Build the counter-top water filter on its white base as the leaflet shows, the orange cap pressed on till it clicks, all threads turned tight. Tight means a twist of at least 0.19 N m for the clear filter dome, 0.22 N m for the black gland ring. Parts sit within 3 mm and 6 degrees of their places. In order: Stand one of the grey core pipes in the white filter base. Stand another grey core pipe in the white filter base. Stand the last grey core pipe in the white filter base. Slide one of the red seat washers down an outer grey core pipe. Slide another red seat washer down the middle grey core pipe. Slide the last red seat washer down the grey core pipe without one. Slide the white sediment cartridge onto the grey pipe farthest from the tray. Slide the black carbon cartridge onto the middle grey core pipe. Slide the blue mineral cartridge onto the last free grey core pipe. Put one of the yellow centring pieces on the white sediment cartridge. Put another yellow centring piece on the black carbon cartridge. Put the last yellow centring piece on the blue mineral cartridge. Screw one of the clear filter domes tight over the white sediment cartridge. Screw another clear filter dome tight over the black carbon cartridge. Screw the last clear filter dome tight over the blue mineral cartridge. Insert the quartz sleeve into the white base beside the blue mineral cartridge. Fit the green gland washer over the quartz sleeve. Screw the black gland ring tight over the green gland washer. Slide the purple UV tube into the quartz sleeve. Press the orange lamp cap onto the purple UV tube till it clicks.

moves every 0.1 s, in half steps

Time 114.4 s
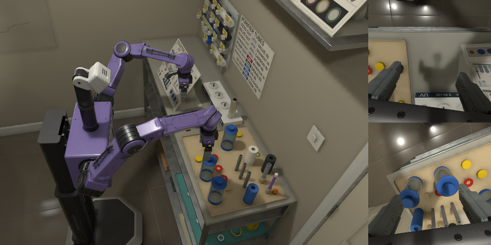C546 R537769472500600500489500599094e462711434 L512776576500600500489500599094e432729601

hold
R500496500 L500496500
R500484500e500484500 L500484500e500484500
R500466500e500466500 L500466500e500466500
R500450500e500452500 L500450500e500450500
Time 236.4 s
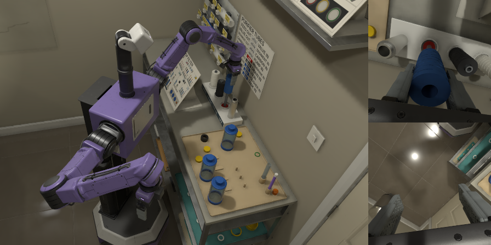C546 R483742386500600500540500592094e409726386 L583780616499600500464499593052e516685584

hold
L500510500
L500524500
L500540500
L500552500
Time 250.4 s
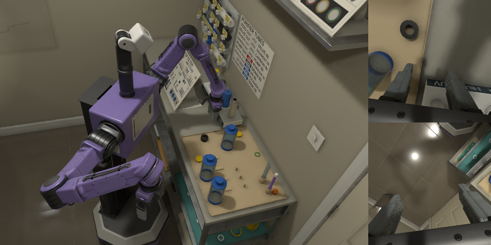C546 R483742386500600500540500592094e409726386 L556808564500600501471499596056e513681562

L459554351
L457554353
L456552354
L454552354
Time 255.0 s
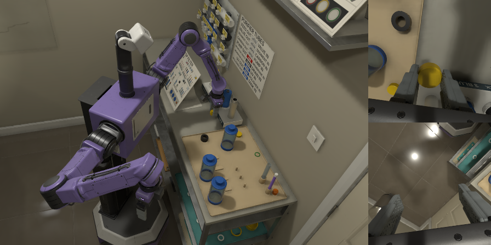C546 R483742386500600500540500592094e409726386 L560806578500600499472501596039e513682576

L545440648
L545440648e493506540
L546444651e515512513
L548450651e533522503
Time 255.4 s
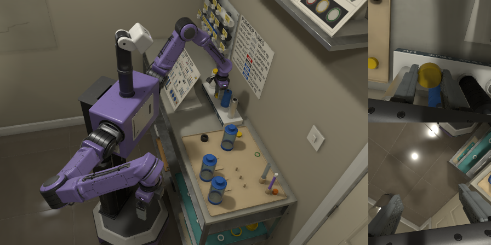C546 R483742386500600500540500592094e409726386 L568796605500600499471501596039e511682585

L551462650e540534524
L550474646
L541486634
L533496615
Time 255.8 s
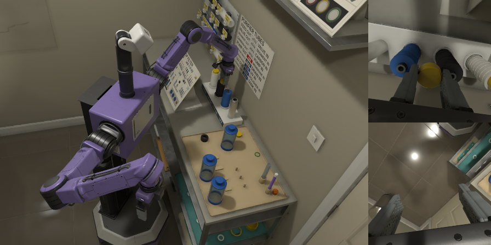C546 R483742386500600500540500592094e409726386 L577790631499600499472500596039e518690593

L523510577
L515522543
L508520515
hold
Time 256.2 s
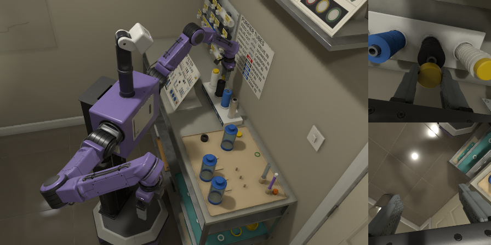C546 R483742386500600500540500592094e409726386 L580793641500600500471500596039e521696599

hold
L500500500
hold
hold
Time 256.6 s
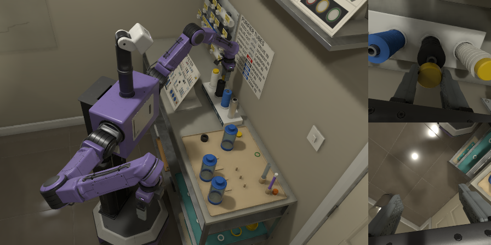C546 R483742386500600500540500592094e409726386 L580793641500600500471500596039e521696599

L496502499
L492502497
L489502496
L487504496
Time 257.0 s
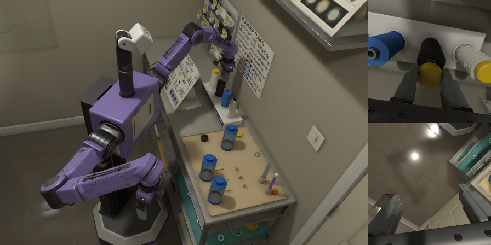C546 R483742386500600500540500592094e409726386 L579794641500600500471500596039e520695599

L488504498
L488504498
L489504496
L489504496
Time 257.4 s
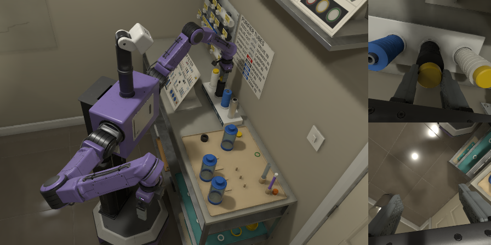C546 R483742386500600500540500592094e409726386 L576795640500600500471500596039e520694598

L492506497
L496506501
L498506499
L500506500
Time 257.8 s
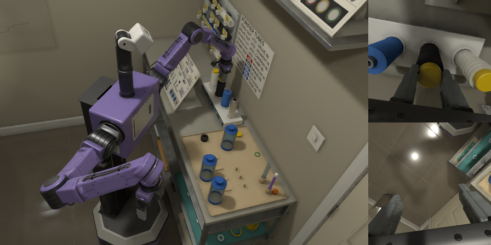C546 R483742386500600500540500592094e409726386 L576796640500600500471500596039e519694598

L500508500
L500510500
L500510500
L500510500500500500517
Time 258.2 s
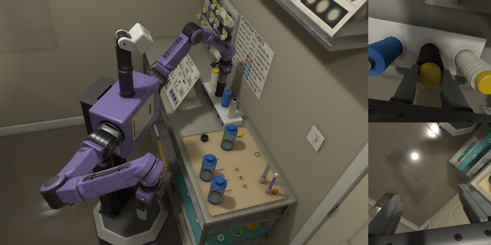C546 R483742386500600500540500592094e409726386 L576798640500600500471500596041e520695599

hold
hold
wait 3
L500476500
L501454496
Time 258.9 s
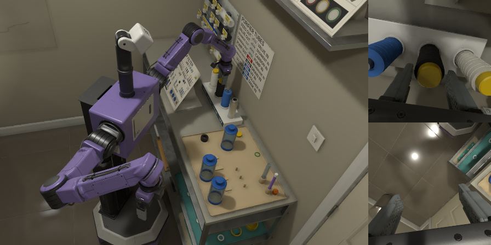C546 R483742386500600500540500592094e409726386 L576798640500600500471500596056e520695599

L508446477500502500500
L515454448500504500500
L527470412500508500500
L538484382500512500500
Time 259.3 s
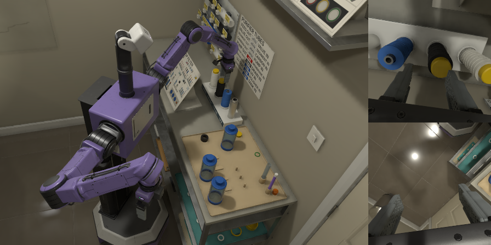C546 R483742386500600500540500592094e409726386 L578789632500600500474500596056e518690593

L544492363500514500500
L547494353500514500500
L548494350498514499500
L549498348497514501500
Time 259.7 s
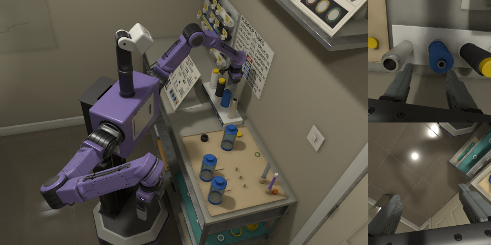C546 R483742386500600500540500592094e409726386 L586788610500600501481499598056e520687580

L548504351497514501500
L547510360498514499500
L538520380498512499500
L532532405498510499500
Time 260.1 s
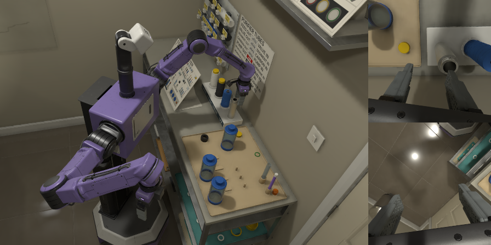C546 R483742386500600500540500592094e409726386 L594789583500600500490500599056e525689569

L523562432
L517594449498504499500
L515624454500504500500
L517640455500506500500
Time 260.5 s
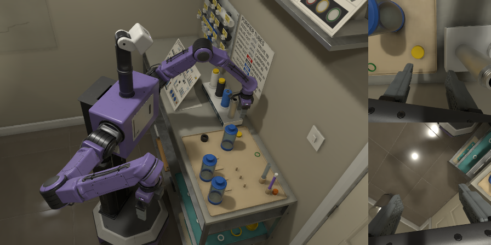C546 R483742386500600500540500592094e409726386 L598804569499600500494500600056e533698563

L516636459
L512622464499504497500
L508594477
L504568489
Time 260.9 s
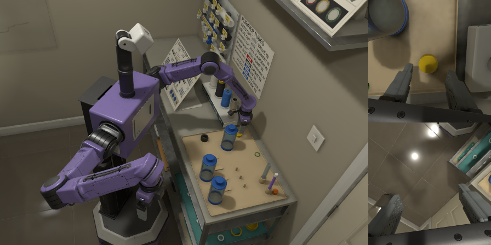C546 R483742386500600500540500592094e409726386 L601827562499600500497500600056e542712560

L503536499
L500516500
hold
hold
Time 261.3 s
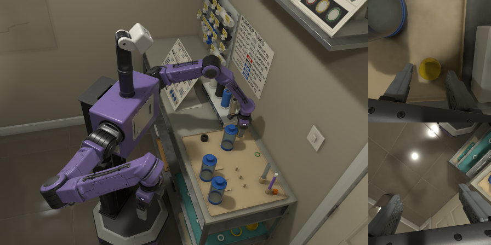C546 R483742386500600500540500592094e409726386 L601832562500600500497500600056e543716560

hold
L501512503
L501524503
L499532502
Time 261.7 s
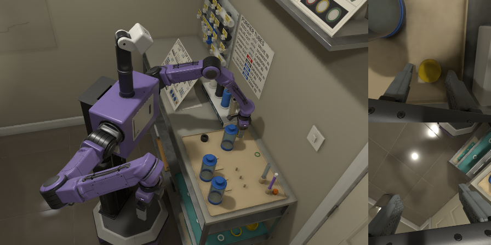C546 R483742386500600500540500592094e409726386 L601834562500600500497500600056e544717560

L499528502
L500518500
hold
hold
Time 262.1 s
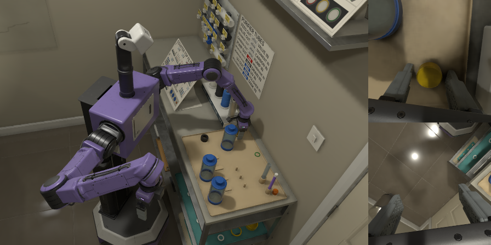C546 R483742386500600500540500592094e409726386 L601837562500600500497500600056e545720560

L500500500500500500460
L500500500500500500460
L500500500500500500460
L500500500500500500490
L500500500500500500490
L500500500500500500490
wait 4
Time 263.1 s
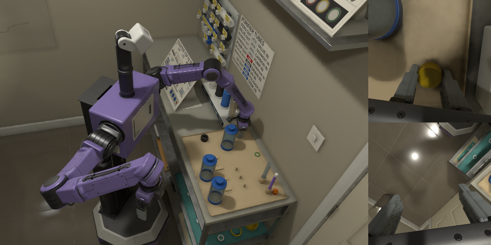C546 R483742386500600500540500592094e409726386 L601837562500600500497500600039e545720560

L490476505
L480450510500498500500
L461418521500496500500
L443398531500494500500
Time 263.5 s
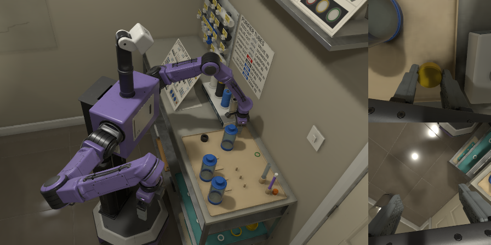C546 R483742386500600500540500592094e409726386 L597828564501600500496500600039e542712561

L430380544499492502500
L427372555501490503500e418390519
L426374568501490503500e410400523
L430382584501488503500e410414529
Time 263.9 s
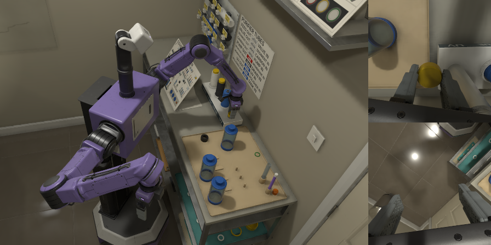C546 R483742386500600500540500592094e409726386 L586808573501600500491500600039e527692565

L443404607499484502500e427440543
L461426628499482502500
L494450644499480502500
L524464647501482503500
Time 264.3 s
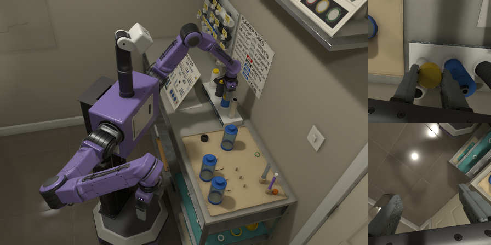C546 R483742386500600500540500592094e409726386 L579792597501600499479501598039e517684574

L546482634501484503500
L554496611502488501500
L543514573502492501500
L528524543
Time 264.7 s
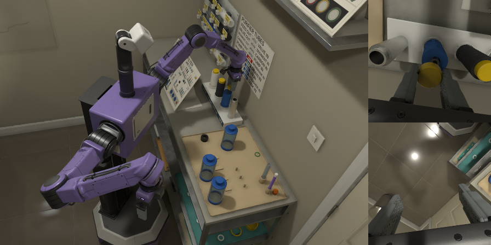C546 R483742386500600500540500592094e409726386 L586791615500600499472501596039e523690584

L513522519
L504512508501498498500
hold
hold
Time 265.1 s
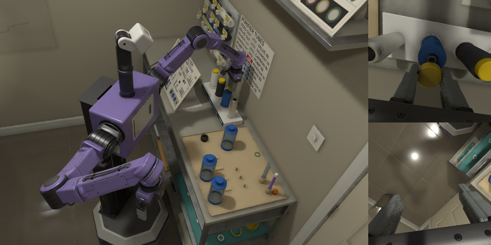C546 R483742386500600500540500592094e409726386 L588794617500600500471500596039e525693586

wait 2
L496500499
L491502497
L489504496
L487504496
